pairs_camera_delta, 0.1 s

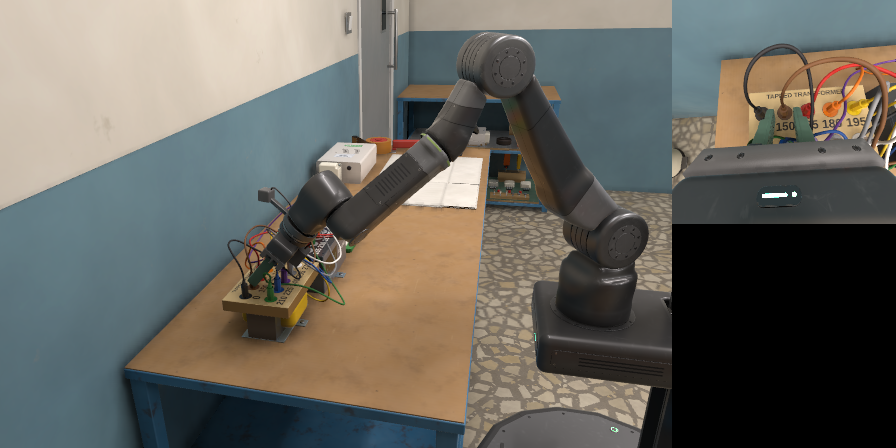R -152 100 1101, -60 66 45, 26 -37 89, 26. Base. Camera 628, -3 -93 -38

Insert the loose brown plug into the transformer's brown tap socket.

position x=+22 y=-24 z=-15 rotation rx=+0.0 ry=+0.0 rz=+0.1 grip=+1
